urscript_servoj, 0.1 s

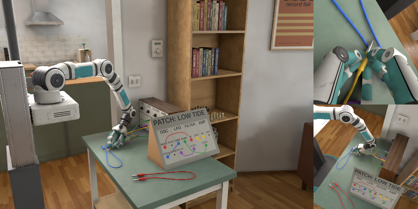R joints -27 82 69 2 74 -71, 426 196 21, -63 -29 -72, -19 96 -21, 17, tips 0 -16 146, 15 -5 146, 9 13 147, -8 15 147, -15 -8 147. Torso joints 796. Base. Camera -113 -1311 735, 48 83 -27, 86 -50 -1
servoj([-0.4711, 1.4269, 1.1976, 0.0319, 1.2877, -1.2374])
rq_move(228)
set_thumb([0.000, -0.016, 0.146])
set_index([0.015, -0.005, 0.146])
set_middle([0.009, 0.013, 0.147])
set_ring([-0.008, 0.015, 0.147])
set_little([-0.015, -0.008, 0.147])
set_torso([0.796])
set_base([0.000, 0.000, 0.0000])

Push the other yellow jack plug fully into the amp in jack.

servoj([-0.4712, 1.4476, 1.1469, 0.0313, 1.3151, -1.2359])
rq_move(225)
set_middle([0.009, 0.013, 0.146])
set_ring([-0.020, 0.007, 0.146])
set_little([-0.018, 0.008, 0.145])
set_base([0.000, 0.000, 0.0001])
